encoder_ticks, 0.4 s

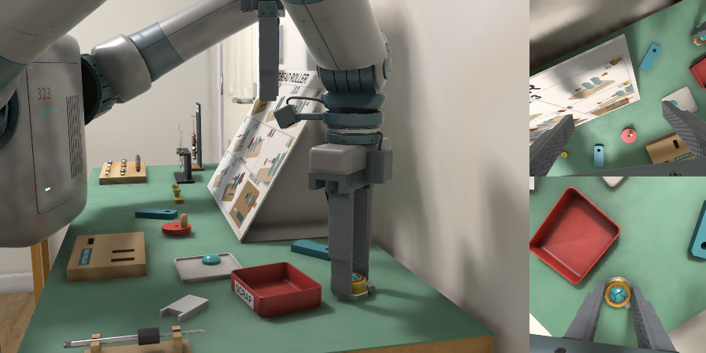R joints 123 31 -127 114 -71 64 101, 541 -162 21, 1 -1 -100, 51 86 0, 37. L joints 120 29 -82 115 123 -98 91, 433 87 235, 0 0 -100, 0 -100 0, 128. Torso joints 576. Camera 468 -824 275, -5 98 -19, 100 5 0
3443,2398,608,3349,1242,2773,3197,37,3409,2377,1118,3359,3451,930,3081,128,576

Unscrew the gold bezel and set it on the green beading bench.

3400,2425,670,3346,1219,2824,2774,0,3410,2376,1119,3357,3453,929,3081,128,575
